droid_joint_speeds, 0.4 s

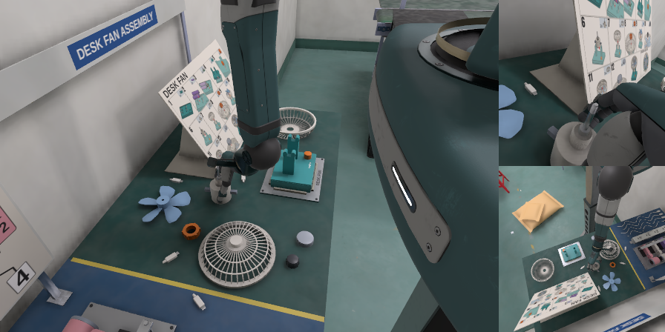R joints 48 89 99 -50 36, 404 -333 51, 39 10 -91, 24 -97 0, 74, tips 15 2 124, 21 91 125, 4 91 125. Torso joints 939. Base. Camera 222 256 608, 13 -77 -63, -99 -14 -4

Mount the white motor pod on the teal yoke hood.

[0.00, 0.00, 0.00, 0.00, 0.00, 0.54, 0.000, 0.039, 0.001, 0.000, -0.037, 0.000, 0.000, -0.038, 0.000, 0.000, 0.000, 0.000, 0.000]
